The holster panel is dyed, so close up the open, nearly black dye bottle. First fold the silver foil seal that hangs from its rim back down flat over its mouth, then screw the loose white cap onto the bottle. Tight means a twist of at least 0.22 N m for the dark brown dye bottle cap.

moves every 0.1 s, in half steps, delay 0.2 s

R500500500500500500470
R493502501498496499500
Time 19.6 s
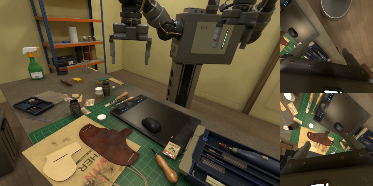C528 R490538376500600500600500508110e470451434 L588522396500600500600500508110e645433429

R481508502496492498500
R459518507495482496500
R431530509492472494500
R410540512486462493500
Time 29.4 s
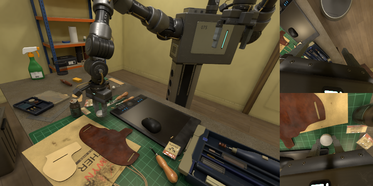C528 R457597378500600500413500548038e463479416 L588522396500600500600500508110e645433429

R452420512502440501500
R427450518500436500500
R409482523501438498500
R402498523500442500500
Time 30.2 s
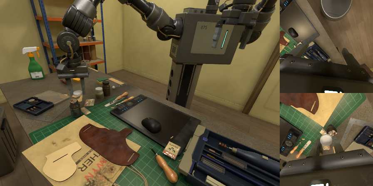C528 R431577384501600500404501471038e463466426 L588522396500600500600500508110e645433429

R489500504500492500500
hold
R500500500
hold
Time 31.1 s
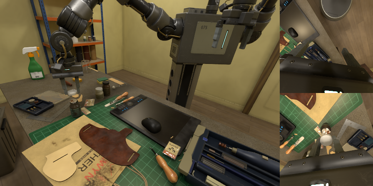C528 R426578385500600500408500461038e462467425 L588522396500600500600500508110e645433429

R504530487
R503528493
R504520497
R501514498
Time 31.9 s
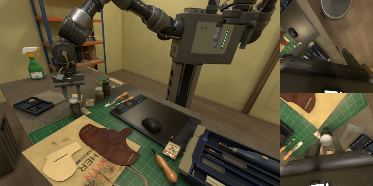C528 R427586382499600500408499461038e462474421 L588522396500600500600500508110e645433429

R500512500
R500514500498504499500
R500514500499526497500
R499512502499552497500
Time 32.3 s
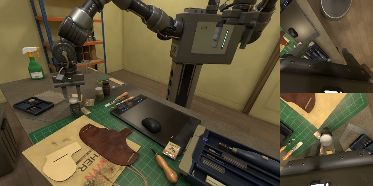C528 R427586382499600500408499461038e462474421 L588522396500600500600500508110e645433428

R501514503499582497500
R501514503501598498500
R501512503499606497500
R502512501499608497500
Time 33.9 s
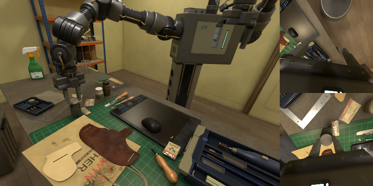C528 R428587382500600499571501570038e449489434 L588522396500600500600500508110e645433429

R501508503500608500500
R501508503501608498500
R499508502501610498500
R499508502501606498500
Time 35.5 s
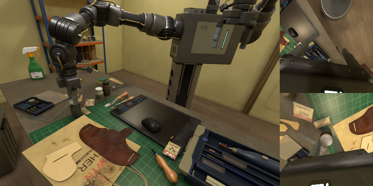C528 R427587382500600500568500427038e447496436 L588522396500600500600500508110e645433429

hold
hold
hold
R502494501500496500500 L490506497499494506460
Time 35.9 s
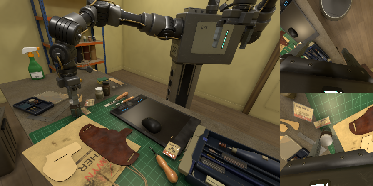C528 R427587382500600500568500427038e447496436 L588522396500600500600500508110e645433429

R504478502500490500500 L478514494498484513460
R509446500500480500500e503468508 L462526491496472522460
R514420498500472500500e512438503 L451536487495462533500
R523406498500464500500e520416505 L444538486497456538500
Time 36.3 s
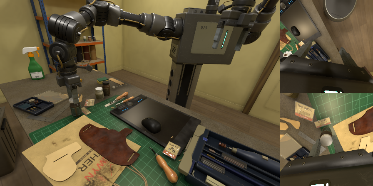C528 R428585382500600500572500430038e447495437 L585524395494600499599506516086e647434426

R532406498500458500500e525412503 L443538484500454542500
R552422499500448500500e523426507 L439540484503454544500
R570446498503440499500 L438540486506456543500
R586468497503436499500 L438540486509458545500
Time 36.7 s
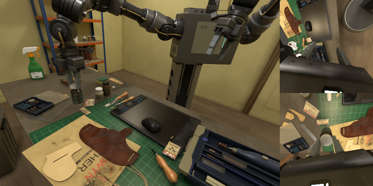C528 R433566382500600499588500453038e450480439 L573532392469595491584532545068e653442415

R594480494500434500500 L440538486511460545500
R598488494500434500500 L443538485515462547500
R598486494501434498500 L441538485518462546500
R597488496501434498500 L441536485519464547500e503592448
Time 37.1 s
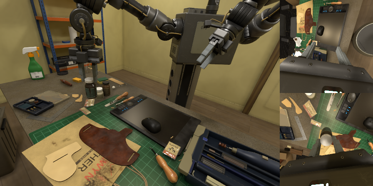C528 R451560381499600500600501498038e454471440 L560540389444582485553549569068e656455403

R598488494501434498500 L441536485521466548500e501604452
R597488494501434498500 L444536486523470549500e505620453
R598488494501432498500 L444538486527472551500e505638458
R598488494499434497500e530476470 L445536485529476550500
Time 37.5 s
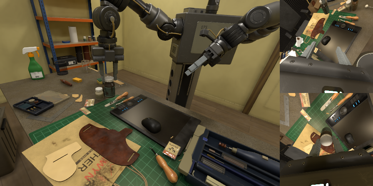C528 R471557380499600500589500545038e458465437 L548548386424562479516549585068e657474392

R598488494499434497500e532480467 L445536485529478550500
R597488494500434500500e538476463 L444534486529482550500
R596488495500434500500e548472461 L446536487531484551500
R594488494501436498500 L453530486528488547500
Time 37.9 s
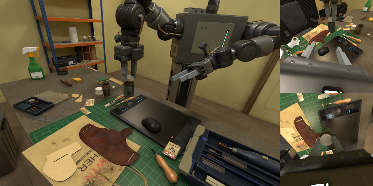C528 R492555379500600500558500582038e465459430 L536555382411537475486530594068e657503385

R589488494501440498500e543482463 L459526489525492541500
R577490497501448498500e528498465 L470518494518496531500
R556494498500462500500e516508472 L481512498510498520500
R538496499498474499500e508510479
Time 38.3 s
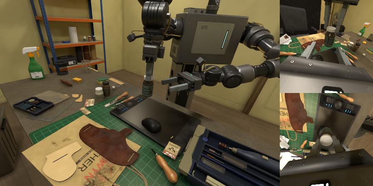C528 R511552378499600500516500599038e475454422 L526561380405514473473505596068e654533388

R525496499498484499500e504508487
R512496499501492498500
hold
L500500500
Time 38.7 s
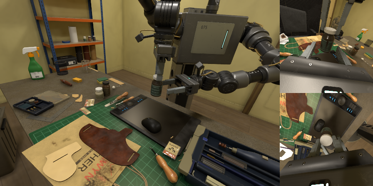C528 R518551378500600500499500600038e478455417 L525562379404509473473500596068e652540390

hold
hold
hold
hold
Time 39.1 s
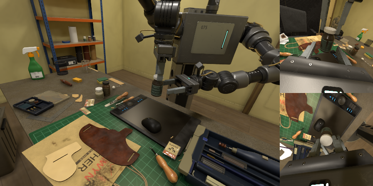C528 R518551378500600500498500600038e478455417 L525562379404509473473500596068e652540390

hold
hold
hold
L497500501
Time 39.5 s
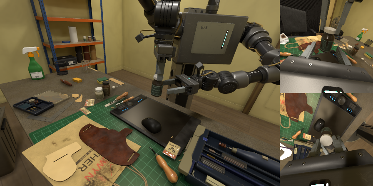C528 R518551378500600500498500600038e478455417 L525562379404509473473500596068e652540390

L484500497
L469502491
L453504486
L445506485
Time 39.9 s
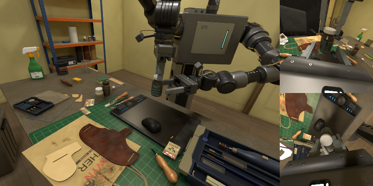C528 R519551378500600500498500600038e478455417 L522562379404508473473501596068e651540391

L453504486
L467502491
hold
L496500498
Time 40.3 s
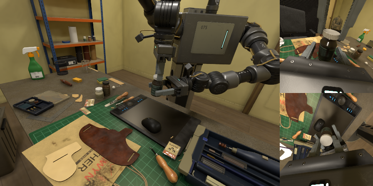C528 R518551378500600500498500600038e478455417 L512563376404509473473500596068e641541393

hold
L500500500502500501460
L502500501502500501460
L502500501500500500460
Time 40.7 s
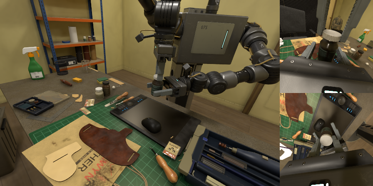C528 R518551378500600500498500600038e478455417 L511563376404509473473500596068e639541394

L502500501500500500460
L500500500500500500460
L500500500500500500490
L500500500500500500490
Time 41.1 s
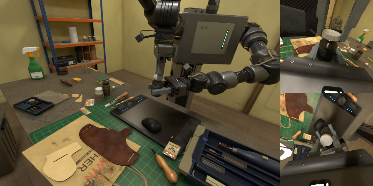C528 R518551378500600500498500600038e478455417 L511564376404509473473500596044e639541394

L500498500500500500490
hold
hold
hold
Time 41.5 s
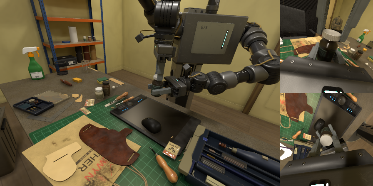C528 R518551378500600500498500600038e478455417 L511563376404509473473500596044e639541394

hold
hold
hold
hold
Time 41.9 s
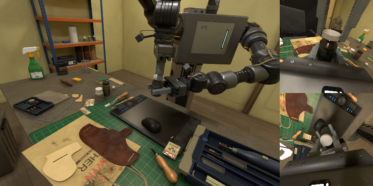C528 R518551378500600500498500600038e478455417 L511563376404509473473500596044e639541394

hold
R502500501500516500500
R502500501500534500500
R502500501500552500500
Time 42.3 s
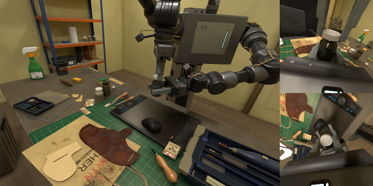C528 R518551378500600500499500600038e478455417 L511563376404508473473500596044e639541394

R500500500500562500500 L500500500
R499500502500566500500
R499500502500568500500
R502500501500568500500e495508497
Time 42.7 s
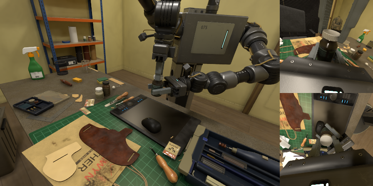C528 R518551377500600500537500593038e478455417 L511563376404509473473500596044e639541394

R502500501500568500500
R502500501500568500500
R502498501501564498500
R501498503501556498500
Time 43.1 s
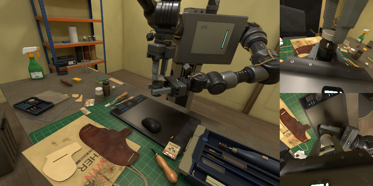C528 R518552377500600500577501564038e477456417 L511563376404509473473500596044e639541394

R501498503500544500500
R502498501500526500500
hold
hold
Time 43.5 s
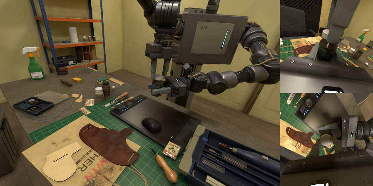C528 R518551378499600500595501532038e477456417 L511563376404508473473500596044e639541394

hold
hold
hold
hold
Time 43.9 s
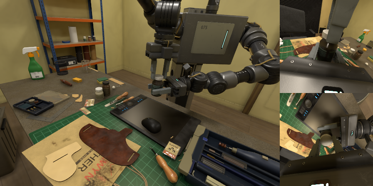C528 R518551377499600500595501530038e477456417 L511563376404508473473500596044e639541394

hold
R502500501501498498516
hold
hold
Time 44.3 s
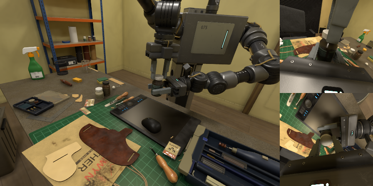C528 R518551377499600500595501531038e477456417 L511563376404508473473500596044e639541394

hold
hold
R500498500500478500500
R500498500500450500500
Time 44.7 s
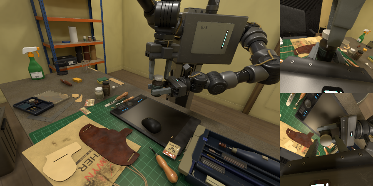C528 R518552378500600500595500531054e477457417 L511564376404509473473500596044e639541394

R500500500500422500500
R502500501500400500500e500500500
R502500501500390500500
R499500502500388500500
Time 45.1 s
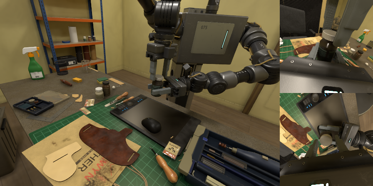C528 R518552377500600500574500567054e477456417 L511563376404509473473500596044e639541394

R500500500500388500500
R500500500500388500500
R502500501500386500500e502498501
R502498501500386500500
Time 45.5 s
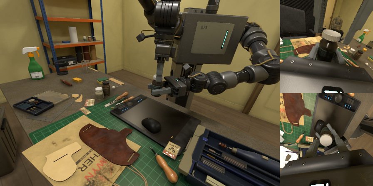C528 R518552378500600500503500600054e478455417 L511563376404509473473500596044e639541394

R500500500500388500500
R500500500500388500500
R500500500500402500500e490512497
R500498500500422500500e485520495
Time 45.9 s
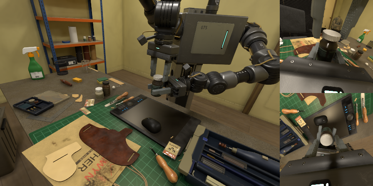C528 R518552378500600500429500570054e479454417 L511564376404509473473500596044e639541394

R499500502500450500500
R500500500
hold
R502498501500500500460
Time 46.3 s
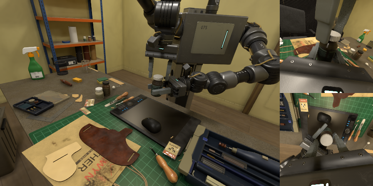C528 R518552378500600500404500529054e477456417 L511564376404509473473500596044e639541394

R500500500500500500460
R500500500500500500460
R500500500500500500460
R502500501500500500461
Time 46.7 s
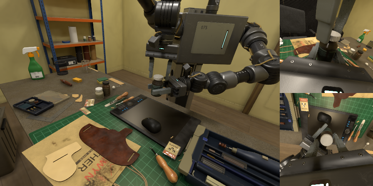C528 R518552378500600500404500529045e477456417 L511563376404509473473500596044e639541394

hold
R502500501500502500500
R502500501500520500500
R502500501500544500500
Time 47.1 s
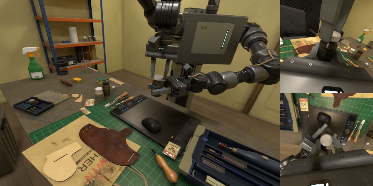C528 R518552378500600500404500529038e477456417 L511564376404508473473500596044e639541394

R502500501500568500500
R502500501498586499500
R500500500498594499500e491510500
R500500500500598500500
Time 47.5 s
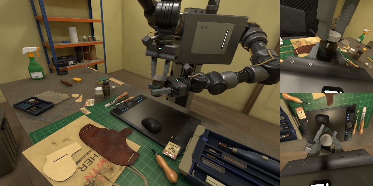C528 R518552378499600500421499561038e478456417 L511564376404508473473500596044e639541394

R500500500501598498500
R502500501500596500500
R502498501500586500500
R502498501498570499500
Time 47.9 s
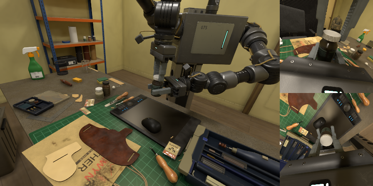C528 R518552378500600500479500598038e477457416 L511564376404509474474500596044e639541394

R500500500498546499500
hold
hold
hold
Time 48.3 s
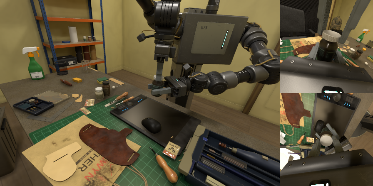C528 R518552378500600500520500598038e476458417 L511563376404509474474500596044e639541393

hold
hold
hold
hold
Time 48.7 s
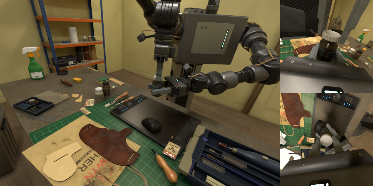C528 R518552378500600500520500598038e476458417 L511563376404509474473500596043e639541394

hold
hold
hold
hold
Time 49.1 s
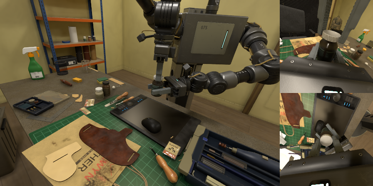C528 R518552378500600500520500598038e476458417 L511563376404509474473500596043e639541394

hold
hold
L503500499500498500527
hold
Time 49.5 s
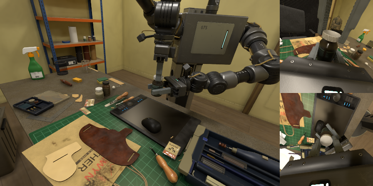C528 R518552378500600500520500598038e476458417 L511563376404509474473500596043e639541394

hold
L500498500
hold
hold
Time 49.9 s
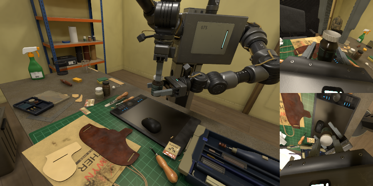C528 R518552378500600500521500598038e476458417 L511564376404509473473500596071e639541394

hold
hold
hold
R488498497500508500500e490508502 L512500503
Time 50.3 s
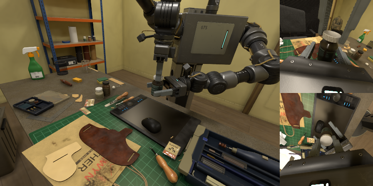C528 R518552378500600500521500598038e476458417 L511563376404509473473500596070e639541394

R472498493500516500500 L525500508
R447502490500532500500 L541500511
R423504489500546500500 L547500514
R404506496500556500500 L539500512
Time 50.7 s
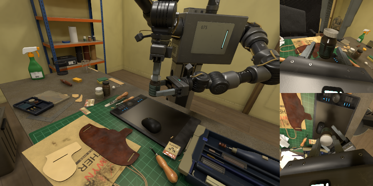C528 R514552377500600500528500596038e474459417 L515563377404509473472500596070e642541393

R393510506500562500500 L524500510
R386514511500564500500e451528550 L511500505
R386516511499564502500e465514550
R386516511499566502500e471512546
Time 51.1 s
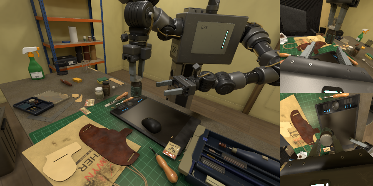C528 R494554376501600500565499576038e464465425 L522563379404509473472500596070e649542391

R387514512501566503500e475512539
R386514511501568503500e478512532
R386514511499566502500e481516526
R384514510499568502500e483516521
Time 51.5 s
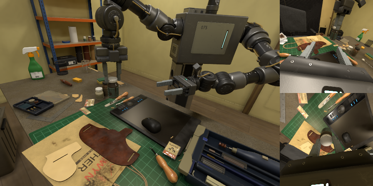C528 R470557379501600500593499538038e457468435 L522563379404509473473500596070e650542391

R386514511499566502500e490512511
R389520508499564502500
R396528507499562502500
R414546507501556503500
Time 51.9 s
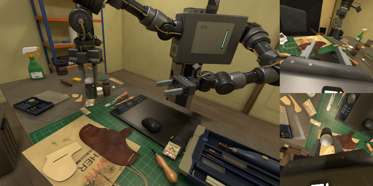C528 R446561381501600500600499491038e454471439 L522564379404509473473500596070e650542391

R437566505501546503500
R461578503499534502500
R478580500499526502500
R489568499500518500500
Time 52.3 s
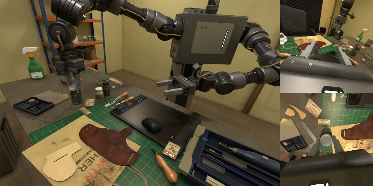C528 R430572382500600501589500454038e451480437 L522563379404509473473500596070e650542391

R496552500500510500500
R498534499498504499500
R500520500
R500508500
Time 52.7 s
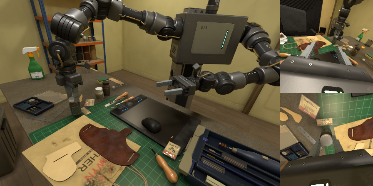C528 R427586382500600501583500445038e449488434 L522564379404509473473500596070e650542391

R502502501
hold
hold
hold
